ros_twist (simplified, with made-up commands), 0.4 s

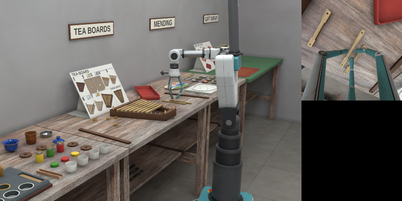R 454 -473 43, -1 0 -100, -16 -99 0, 27, tips 0 -20 199, 18 10 200, -18 10 200. Base. Camera -212 1920 687, 32 -91 -26, -94 -33 1

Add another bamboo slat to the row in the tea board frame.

twist: {linear: {x: 0.000, y: 0.000, z: -0.003}, angular: {x: 0.00, y: 0.00, z: 0.00}}
gripper: {position: 0.027}
thumb: {thumb_x: 0.000, thumb_y: 0.000, thumb_z: 0.000}
index: {index_x: 0.000, index_y: 0.000, index_z: 0.000}
middle: {middle_x: 0.000, middle_y: 0.000, middle_z: 0.000}
cmd_vel: {linear: {x: 0.000, y: 0.000}, angular: {z: 0.000}}
